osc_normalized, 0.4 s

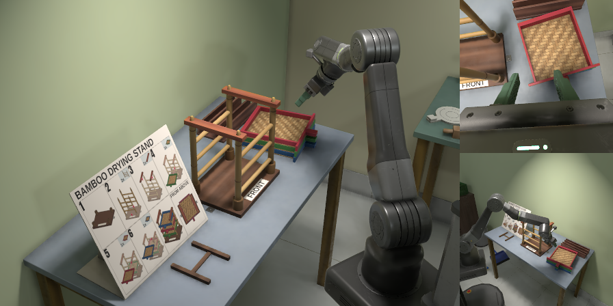R 710 -202 241, 50 24 -83, 42 -91 -2, 55. Base. Camera -670 927 1253, 70 -42 -57, -52 -85 -1

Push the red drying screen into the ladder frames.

[0.030, -0.346, -0.466, 0.007, -0.037, 0.190, -0.01, 0.000, 0.000, 0.000]
